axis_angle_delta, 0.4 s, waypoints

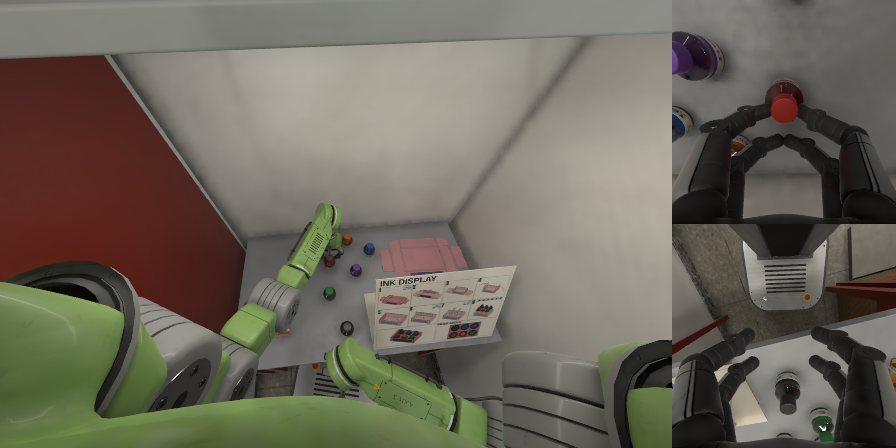R 132 -13 76, 0 0 -100, 1 100 0, 60, tips 18 -38 147, 18 37 147, -18 37 147, -18 -38 147. L 512 91 60, 0 0 -100, -20 98 0, 22, tips 18 19 146, 18 -19 146, -18 -7 142, -18 7 142. Base. Camera 103 9 878, 56 8 -82, 13 -99 0

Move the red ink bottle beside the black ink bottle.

right position: 0.0 0.0 0.0; rotation: -0.50 -0.86 -0.08 0.1; gripper: 6.0; thumb: 0.0 0.0 0.0; index: 0.0 0.0 0.0; middle: 0.0 0.0 0.0; ring: 0.0 0.0 0.0
left position: 0.1 0.0 1.5; gripper: 0.7; thumb: 0.0 -1.0 -0.3; index: 0.0 1.5 -0.5; middle: 0.0 0.2 -0.1; ring: 0.0 -0.2 -0.1
base: 0.0 0.0 0.0
